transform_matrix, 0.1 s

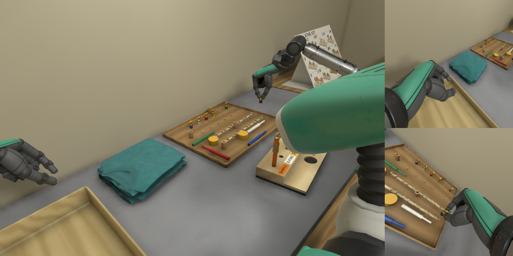R 619 -412 118, 1 0 -100, 100 9 1, 0, tips 15 38 124, 16 55 126, 6 45 63, -10 41 57, -22 41 52. L 615 343 191, -19 -54 -82, -94 35 -1, 11, tips 15 -28 125, 15 -65 125, 6 -44 74, -10 -40 66, -22 -39 60. Base. Camera 121 386 489, 66 -57 -48, -68 -73 -7
right matrix: -0.087 0.996 0.011 0.619 0.996 0.087 0.000 -0.412 0.000 0.011 -1.000 0.118; gripper: 0.000; thumb: 0.015 0.038 0.124; index: 0.016 0.055 0.126; middle: 0.006 0.045 0.063; ring: -0.010 0.041 0.057; little: -0.022 0.041 0.052
left matrix: -0.288 -0.938 -0.195 0.615 -0.767 0.347 -0.540 0.343 0.574 -0.006 -0.819 0.191; gripper: 0.011; thumb: 0.015 -0.028 0.125; index: 0.015 -0.065 0.125; middle: 0.006 -0.044 0.074; ring: -0.010 -0.040 0.066; little: -0.022 -0.039 0.060
base: 0.000 0.000 0.000

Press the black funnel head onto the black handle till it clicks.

right matrix: -0.107 0.994 0.003 0.569 0.994 0.107 0.006 -0.423 0.005 0.003 -1.000 0.136; thumb: 0.016 0.046 0.121; index: 0.017 0.047 0.123; ring: -0.011 0.042 0.056; little: -0.021 0.041 0.052
left matrix: -0.288 -0.938 -0.194 0.615 -0.767 0.347 -0.539 0.343 0.573 -0.006 -0.819 0.191; index: 0.015 -0.065 0.126; little: -0.021 -0.039 0.060
